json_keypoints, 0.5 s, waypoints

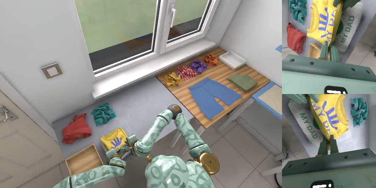R 490 7 105, 58 14 -81, 82 -10 57, 8. L 483 109 104, 57 -12 -81, -82 -9 -56, 8. Base. Camera 188 162 1049, 49 -37 -79, -56 -83 5
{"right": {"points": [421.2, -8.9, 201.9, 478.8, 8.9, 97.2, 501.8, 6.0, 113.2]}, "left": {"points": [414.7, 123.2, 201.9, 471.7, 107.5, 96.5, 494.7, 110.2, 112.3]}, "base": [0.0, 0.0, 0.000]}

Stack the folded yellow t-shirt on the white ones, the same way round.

{"right": {"points": [412.3, -8.1, 173.4, 471.5, 9.3, 69.8, 491.5, 6.8, 83.7]}, "left": {"points": [406.9, 122.4, 173.1, 464.6, 106.8, 68.2, 486.1, 109.3, 82.9]}, "base": [-0.2, 0.0, 0.000]}
